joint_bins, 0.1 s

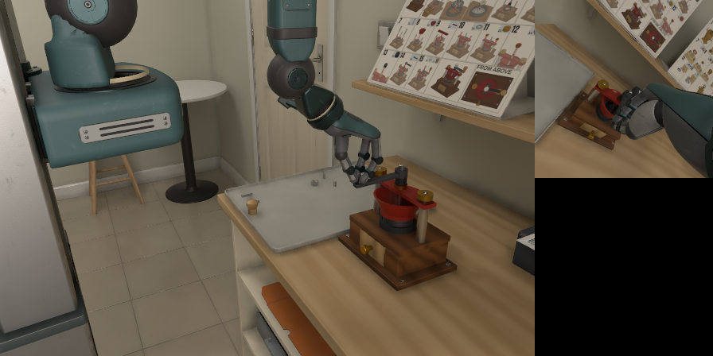R joints 14 40 142 -43 0, 454 -83 197, 7 -1 -100, 97 -25 7, 0, tips 15 40 124, 24 50 125, 7 54 126. Torso joints 811. Base. Camera -37 -667 525, 42 81 -40, 88 -48 -4

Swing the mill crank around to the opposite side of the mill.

134 128 125 132 128 0 128 128 128 128 128 128 128 128 128 128 128 128 128
